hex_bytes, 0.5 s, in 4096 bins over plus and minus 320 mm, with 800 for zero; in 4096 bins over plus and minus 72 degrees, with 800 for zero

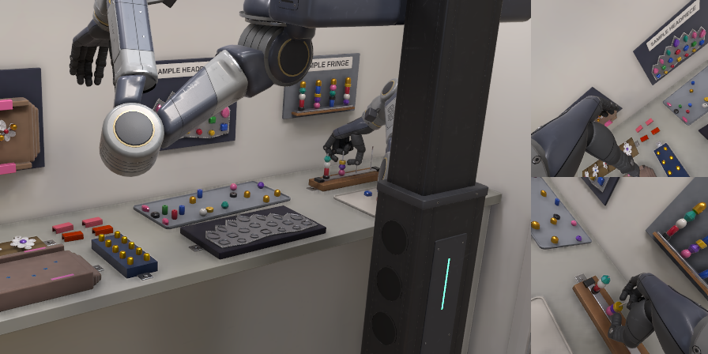R 234 561 1857, -5 100 2, -88 -5 48, 14, tips 18 27 107, 18 67 108, 7 44 71, -10 40 62, -22 39 56. L -285 285 1377, 0 100 0, 57 0 -82, 96, tips 15 12 123, 21 -106 124, 4 -106 125, -13 -107 122, -28 -104 102. Base. Camera 1434, 2 31 95, 100 -6 0

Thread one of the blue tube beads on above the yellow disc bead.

8058067AC800800800DEE8008008008008008008008008088007FF8098047FE808800800800800800800000800800800800800800800800800800800800800800800800800800
